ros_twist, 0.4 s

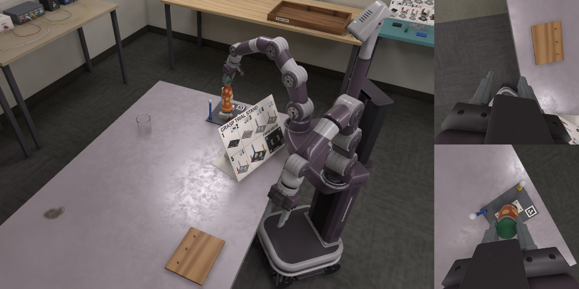R 288 -638 249, 12 -26 -96, -90 -44 0, 37. L 444 378 313, 30 16 -94, 45 -89 0, 50. Base. Camera 867 1044 1341, -22 -71 -67, -96 29 1

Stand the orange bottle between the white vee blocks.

right_twist: {linear: {x: 0.000, y: 0.000, z: -0.024}, angular: {x: 0.00, y: 0.00, z: 0.00}}
right_gripper: {position: 0.027}
left_twist: {linear: {x: 0.000, y: 0.000, z: 0.000}, angular: {x: 0.00, y: 0.00, z: 0.00}}
left_gripper: {position: 0.051}
cmd_vel: {linear: {x: 0.000, y: 0.000}, angular: {z: 0.000}}
